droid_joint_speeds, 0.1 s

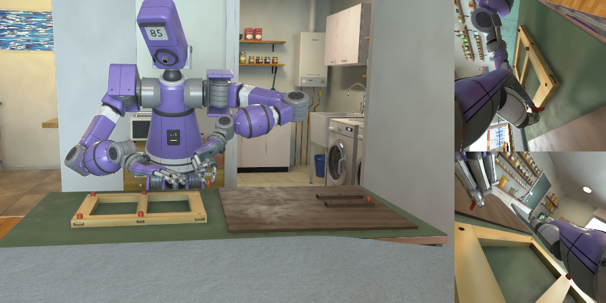R joints 54 29 -39 107 43 -43 -2, 547 0 889, 33 34 -88, 61 63 48, 30, tips 55 104 74, 27 143 97, 4 153 102, -17 145 98. L joints 106 64 -105 140 12 -49 13, 458 126 926, 70 20 -68, -25 97 3, 4, tips 16 -32 124, 16 -57 126, 7 -44 68, -10 -41 60. Torso joints 422. Base. Camera 1775 82 1243, -98 8 -17, 8 100 1

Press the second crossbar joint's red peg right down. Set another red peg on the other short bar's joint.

[0.00, 0.00, 0.00, 0.00, 0.01, 0.00, 0.00, 0.69, 0.000, 0.000, 0.000, 0.000, 0.000, 0.000, 0.000, 0.000, 0.000, 0.000, 0.000, 0.000, -0.06, -0.20, -0.02, -0.01, -0.03, 0.10, -0.16, 1.00, 0.000, 0.000, 0.000, 0.000, 0.000, 0.000, 0.000, 0.000, 0.000, 0.000, 0.000, 0.000, 0.000, 0.000, 0.000, 0.00]
